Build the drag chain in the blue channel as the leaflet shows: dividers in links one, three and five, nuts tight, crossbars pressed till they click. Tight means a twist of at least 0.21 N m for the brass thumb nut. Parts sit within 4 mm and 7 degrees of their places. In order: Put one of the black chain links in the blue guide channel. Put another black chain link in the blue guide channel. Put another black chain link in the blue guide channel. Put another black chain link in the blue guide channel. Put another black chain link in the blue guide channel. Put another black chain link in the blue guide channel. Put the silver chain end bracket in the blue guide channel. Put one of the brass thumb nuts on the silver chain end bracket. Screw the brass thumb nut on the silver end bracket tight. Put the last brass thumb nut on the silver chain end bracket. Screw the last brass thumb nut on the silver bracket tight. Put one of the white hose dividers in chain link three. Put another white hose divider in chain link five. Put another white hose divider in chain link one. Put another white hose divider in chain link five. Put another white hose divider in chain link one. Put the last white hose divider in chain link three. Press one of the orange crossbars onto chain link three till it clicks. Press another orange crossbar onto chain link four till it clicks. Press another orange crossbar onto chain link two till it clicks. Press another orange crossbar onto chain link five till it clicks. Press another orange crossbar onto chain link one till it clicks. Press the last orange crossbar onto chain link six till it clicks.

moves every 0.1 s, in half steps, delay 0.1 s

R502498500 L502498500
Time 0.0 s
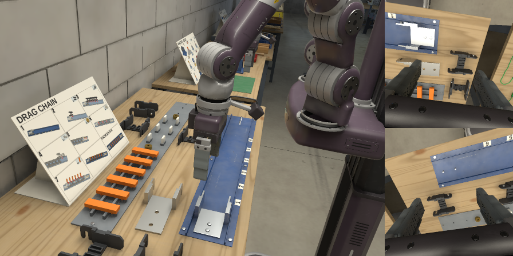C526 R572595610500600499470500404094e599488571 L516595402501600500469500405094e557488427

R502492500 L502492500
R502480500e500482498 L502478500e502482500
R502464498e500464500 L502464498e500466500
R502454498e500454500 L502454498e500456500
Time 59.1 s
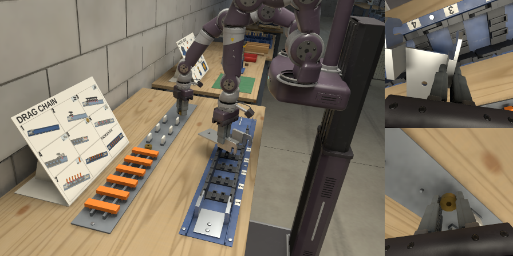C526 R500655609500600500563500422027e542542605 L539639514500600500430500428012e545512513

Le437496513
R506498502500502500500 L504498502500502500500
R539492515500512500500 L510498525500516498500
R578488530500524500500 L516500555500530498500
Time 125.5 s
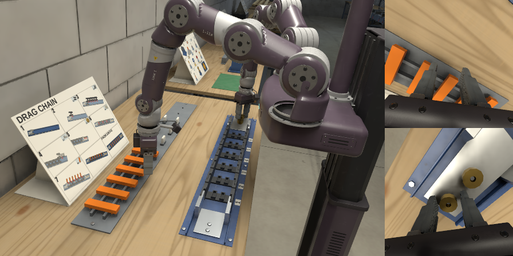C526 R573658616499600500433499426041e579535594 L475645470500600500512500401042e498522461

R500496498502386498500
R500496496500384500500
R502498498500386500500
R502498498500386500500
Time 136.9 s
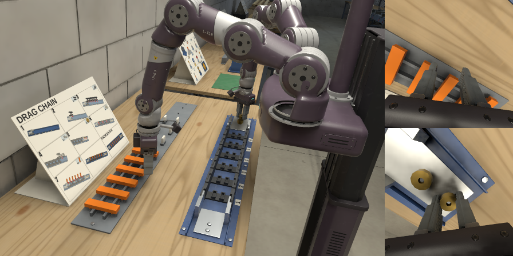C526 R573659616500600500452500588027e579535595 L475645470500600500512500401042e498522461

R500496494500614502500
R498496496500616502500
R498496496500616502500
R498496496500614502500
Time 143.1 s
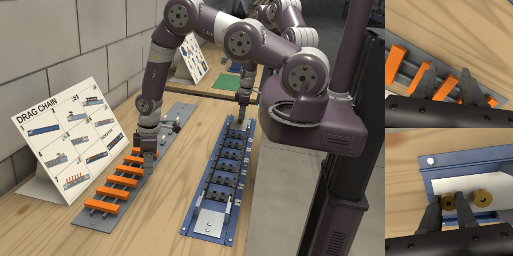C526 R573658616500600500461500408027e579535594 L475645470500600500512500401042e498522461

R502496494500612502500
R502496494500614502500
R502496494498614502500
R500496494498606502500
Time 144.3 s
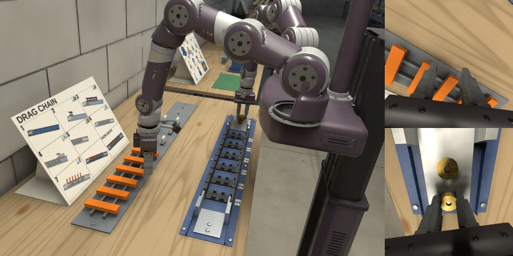C526 R573659616500600501404500530027e578534595 L475645470500600500512500401042e498522461

R500496494500618502500
R500496494500622502500
R500496496500614502500
R502496496500572502500
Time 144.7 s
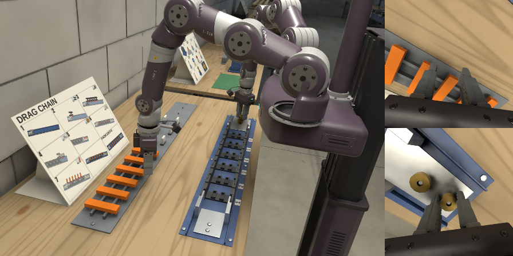C526 R573658616500600500459500591030e578534595 L475645470500600500512500401042e498522461

hold
hold
hold
R502498496500546500500
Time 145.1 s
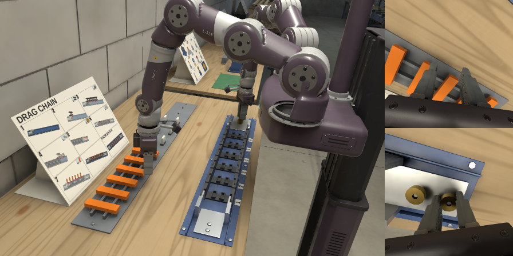C526 R573658616500600500481500598028e579534595 L475645470500600500512500401042e498522461

R502498496500584500500
R502498496500566500500
R502498496502528500500
hold
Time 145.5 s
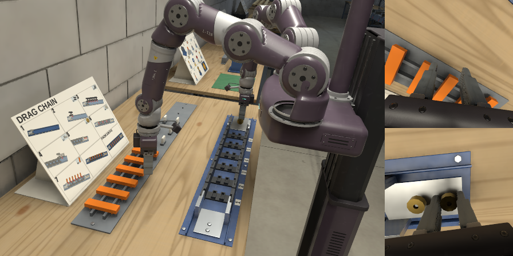C526 R573658616500600500520500598030e579534595 L475645470500600500512500401042e498522461

hold
R500498496500500500515
hold
hold
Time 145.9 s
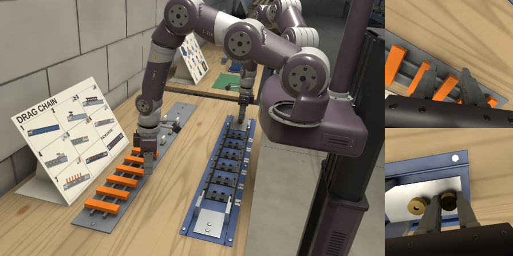C526 R573658616500600500522500598043e578535595 L475645470500600500512500401042e498522461

hold
R502492498 L502498502
R502464498 L504498526500506500500
R498438496500494502500 L507498557500514500500
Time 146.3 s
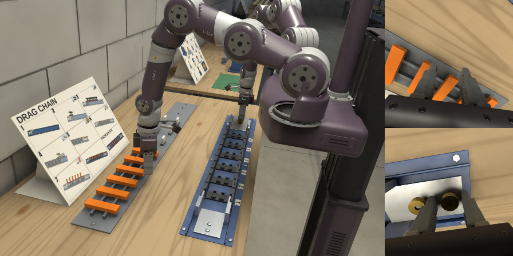C526 R573657616500600500522500598044e579532594 L475645471500600500512500401042e499523463

R477444482500468500500 L510498581500518500500
R455466466500440500500 L510500595502522500500
R441484457500420500500 L510500601502524500500
R437490455500410500500 L510498601502522500500
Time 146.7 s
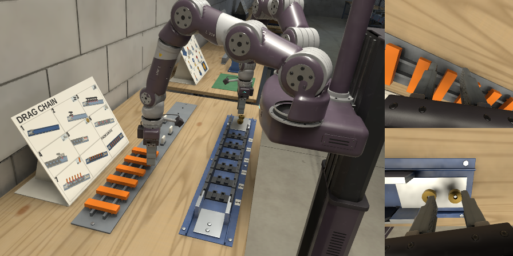C526 R567648611500600501492499600044e572524590 L477645489500600499498499400042e504526475

R437492455500408500500 L512498601502522500500
R438494453500408500500 L512498599502522500500
R438494453498406500500 L511498587502520500500
R438494453498406500500 L508498573502518500500
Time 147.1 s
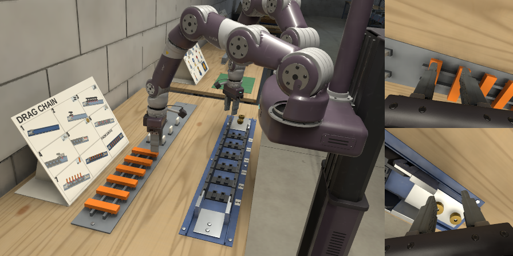C526 R554647602500600501432499573044e561522584 L479645511500600499482499402042e511532485

R438494453500408500500 L506498553502512500500
R436494453500406500500 L505498533502508500500
R436494453500406500500 L503498514
R436494453500408500500
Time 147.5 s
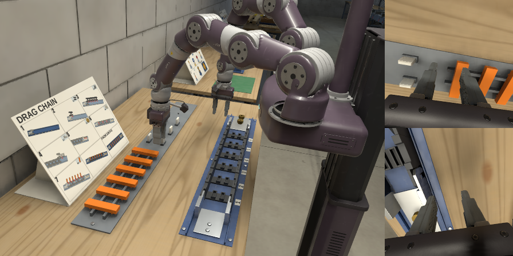C526 R540646593500600501401500514044e551521577 L479645521500600499474499404042e513536488

R438494453500408500500
R439494455500410500500
R445496459498418502500
R453496464498432502500
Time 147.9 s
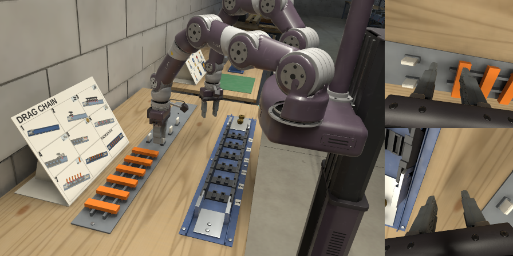C526 R527645584500600501414501450044e542521569 L479645521500600500474500404042e513536488

R466496473500450500500
R477496482500468500500
R491498491500484502500
R498498496
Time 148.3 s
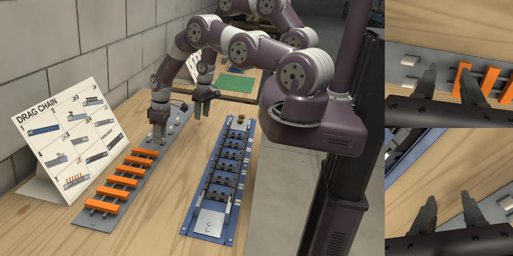C526 R521645579500600500434500425044e539521566 L479645521500600500474500404042e513536488

R502498498500500500500
hold
hold
hold
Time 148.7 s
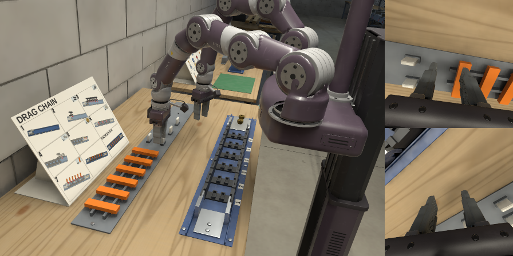C526 R521645579500600500435500424044e539521566 L479645521500600500474500404042e513536488

hold
L502498496
L500498496
L500498496
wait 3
B501493500
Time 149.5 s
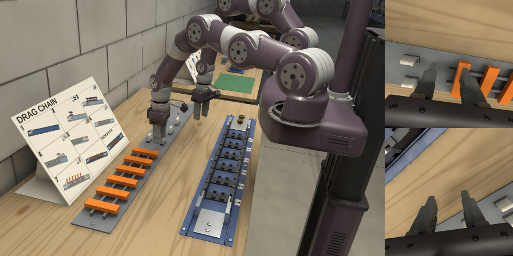C526 R521645579500600500435500424044e539521566 L479645521500600500474500404042e513536488

B502481500
B503467501
B503455501
B504447501
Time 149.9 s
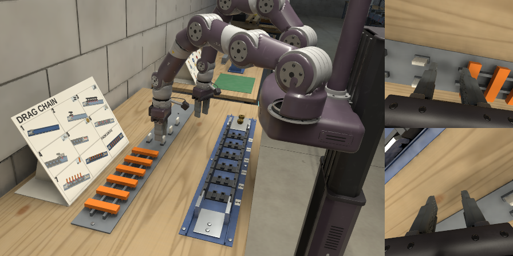C526 R522645591500600501435501424044e541521578 L481645532500600500474500403042e515536500

B505443501
B505443501
B504446501
B504453501
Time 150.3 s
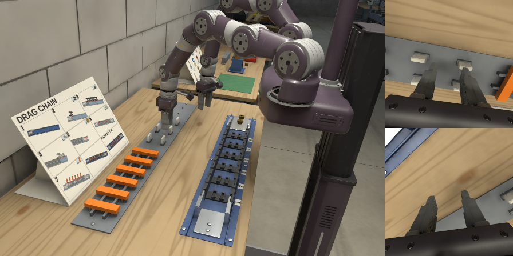C526 R527645615500600500435500424044e545521601 L485645556500600500474500403042e519536524

R502496494 B503464501
B502475501
hold
hold
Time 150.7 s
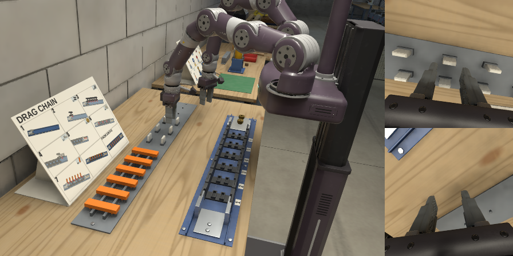C526 R528645626500600500435500424044e547521612 L487645567500600499474499403042e521535534

hold
L505502492 B500499500
L508510497500502500500
L508526499
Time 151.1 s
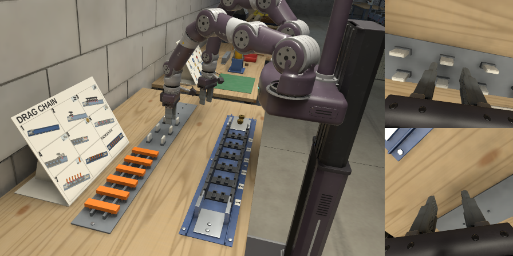C526 R528645625500600500435500424044e547521612 L488646566500600500474500403042e521536534

L504542498
L502550494
L500546494
L500528496
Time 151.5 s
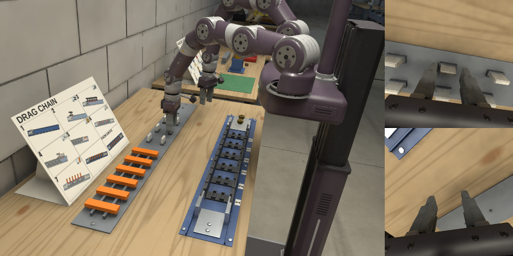C526 R528645625500600500435500424044e547521612 L488656566500600500474500404042e520545535

hold
hold
hold
R502498496500500500497 L502498498500500500460
